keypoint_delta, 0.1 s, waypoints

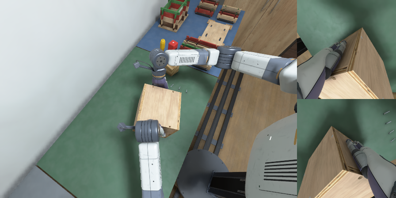R 12 625 307, -9 47 -88, 17 88 45, 30, tips 56 104 74, 27 144 96, 5 154 102, -17 145 97, -40 125 82. L 2 625 241, 15 47 87, -3 -88 48, 31, tips 55 -104 74, 27 -144 96, 5 -155 101, -17 -147 95, -40 -123 81. Base. Camera 773, -3 88 47, 100 3 0

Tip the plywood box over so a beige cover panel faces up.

R529480466472504508452496508t501498502i500500500m499499500r500499501l500498503 L515476494502502498478494506t503502501i500502502m499502502r499503504l500501503 B500500500
